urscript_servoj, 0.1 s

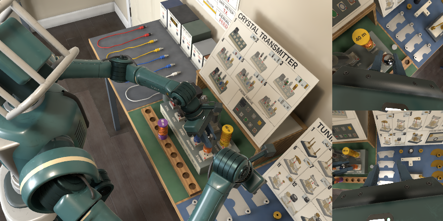R joints 49 56 -16 106 -115 98 14, 519 -359 272, 54 12 -83, 21 -98 0, 48. L joints 70 0 -68 77 -125 76 16, 529 -141 153, 32 -41 -86, -80 -60 -1, 26. Torso joints 364. Base. Camera 118 -671 1080, 27 59 -76, 91 -42 0
servoj([0.8504, 0.9762, -0.2838, 1.8533, -2.0051, 1.7113, 0.2429]) # right
rq_move(144) # right
servoj([1.2206, -0.0006, -1.1818, 1.3432, -2.1733, 1.3227, 0.2846]) # left
rq_move(194) # left
set_torso([0.364])
set_base([0.000, 0.000, 0.0000])

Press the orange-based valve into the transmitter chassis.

servoj([1.2130, 0.0042, -1.1862, 1.3480, -2.1777, 1.3166, 0.2856]) # left
rq_move(212) # left
set_base([0.000, 0.000, 0.0001])
